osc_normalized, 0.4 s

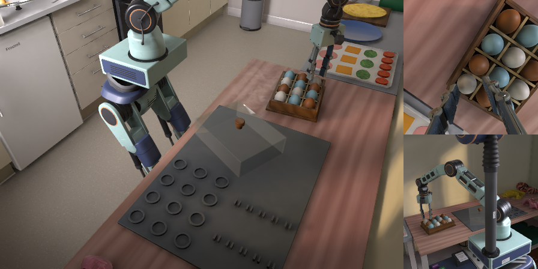R 605 258 90, 2 0 -100, -60 -80 -1, 47. Base. Camera 729 -858 720, -36 65 -67, 88 48 0

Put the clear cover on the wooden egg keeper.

[-0.126, -0.380, 0.141, -0.004, 0.002, 0.422, 0.32, 0.000, 0.000, 0.000]
